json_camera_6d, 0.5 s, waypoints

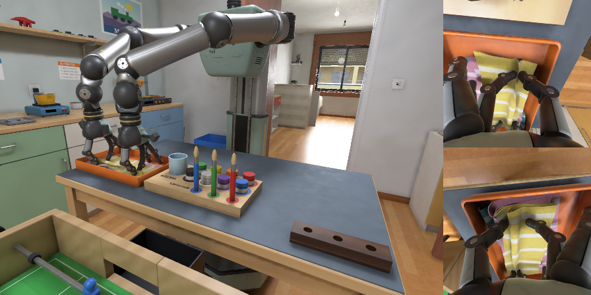R -429 41 839, 1 94 34, 46 -31 83, 28, tips 0 -24 145, 23 102 129, 0 22 146, -23 102 129. L -272 70 745, -1 95 31, -45 28 -85, 0, tips 0 10 146, 23 -87 141, 0 -7 148, -23 -83 143. Base. Camera 318, 2 -96 -29
{"right": {"position": [-0.429, 0.041, 0.839], "rotation": [-0.888, -0.152, 0.434, 0.460, -0.305, 0.834], "gripper": 0.028, "thumb": [0.000, -0.024, 0.145], "index": [0.023, 0.102, 0.129], "middle": [0.000, 0.022, 0.146], "ring": [-0.023, 0.102, 0.129]}, "left": {"position": [-0.272, 0.070, 0.745], "rotation": [0.892, 0.146, -0.427, -0.452, 0.277, -0.848], "gripper": 0.000, "thumb": [0.000, 0.010, 0.146], "index": [0.023, -0.087, 0.141], "middle": [0.000, -0.007, 0.148], "ring": [-0.023, -0.083, 0.143]}, "base": [0.000, 0.000, 0.000]}

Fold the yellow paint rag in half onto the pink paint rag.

{"right": {"position": [-0.428, 0.043, 0.843], "rotation": [-0.888, -0.152, 0.435, 0.461, -0.312, 0.831], "gripper": 0.029, "thumb": [0.000, -0.025, 0.145], "index": [0.023, 0.103, 0.130], "middle": [0.000, 0.022, 0.146], "ring": [-0.023, 0.102, 0.130]}, "left": {"position": [-0.271, 0.070, 0.749], "rotation": [0.892, 0.146, -0.428, -0.452, 0.279, -0.847], "gripper": 0.000, "thumb": [0.000, -0.004, 0.140], "index": [0.023, -0.080, 0.144], "middle": [0.000, 0.015, 0.137], "ring": [-0.023, -0.077, 0.145]}, "base": [0.000, 0.000, 0.000]}
